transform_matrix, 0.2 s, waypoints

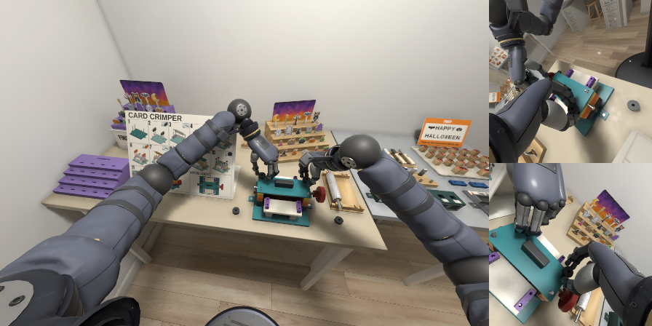R 545 -92 115, 0 0 -100, 93 38 0, 24, tips 15 27 124, 24 66 125, 6 66 125, -10 40 66, -21 39 60. L 528 57 115, 0 -1 -100, 36 93 -1, 23, tips 15 -27 125, 24 -66 126, 6 -65 125, -10 -41 66, -21 -39 60. Base. Camera 132 20 521, 72 18 -67, 25 -97 0
right matrix: -0.375 0.927 0.005 0.545 0.927 0.375 0.000 -0.092 -0.002 0.004 -1.000 0.115; gripper: 0.024; thumb: 0.015 0.027 0.124; index: 0.024 0.066 0.125; middle: 0.006 0.066 0.125; ring: -0.010 0.040 0.066; little: -0.021 0.039 0.060
left matrix: -0.931 0.364 -0.005 0.528 0.364 0.931 -0.006 0.057 0.002 -0.007 -1.000 0.115; gripper: 0.023; thumb: 0.015 -0.027 0.125; index: 0.024 -0.066 0.126; middle: 0.006 -0.065 0.125; ring: -0.010 -0.041 0.066; little: -0.021 -0.039 0.060
base: 0.000 0.000 0.000

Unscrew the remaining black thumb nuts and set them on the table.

right matrix: -0.587 0.809 -0.002 0.544 0.809 0.587 -0.001 -0.091 0.000 -0.002 -1.000 0.115; gripper: 0.000; thumb: 0.017 0.047 0.118; index: 0.023 0.057 0.123; middle: 0.006 0.057 0.122; ring: -0.010 0.040 0.063; little: -0.021 0.040 0.057
left matrix: -0.998 0.056 0.001 0.528 0.056 0.998 0.006 0.057 0.000 0.006 -1.000 0.114; gripper: 0.003; thumb: 0.016 -0.047 0.118; index: 0.023 -0.057 0.122; middle: 0.005 -0.057 0.121; ring: -0.010 -0.041 0.063; little: -0.021 -0.039 0.057
